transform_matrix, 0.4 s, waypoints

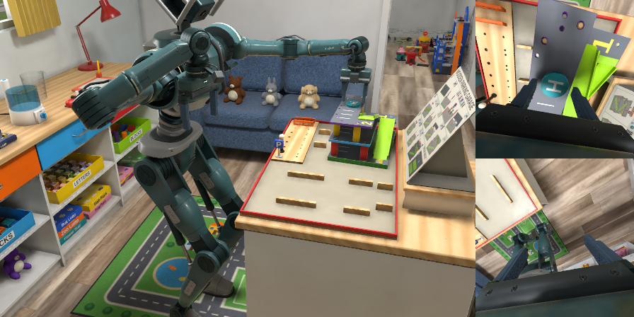R 239 -313 347, 0 -1 -100, -19 -98 1, 110. L 538 390 197, 1 0 -100, 100 2 1, 67. Base. Camera 794 -1301 800, -37 81 -46, 92 40 -3
right matrix: 0.981 -0.194 -0.005 0.239 -0.194 -0.981 -0.006 -0.313 -0.003 0.007 -1.000 0.347; gripper: 0.110
left matrix: -0.019 1.000 0.006 0.538 1.000 0.019 -0.004 0.390 -0.004 0.006 -1.000 0.197; gripper: 0.067
base: 0.000 0.000 0.000

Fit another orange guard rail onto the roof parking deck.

right matrix: 0.981 -0.194 -0.004 0.239 -0.194 -0.981 -0.006 -0.312 -0.003 0.007 -1.000 0.347
left matrix: 0.159 0.987 0.006 0.514 0.987 -0.159 -0.005 0.404 -0.004 0.007 -1.000 0.245; gripper: 0.027
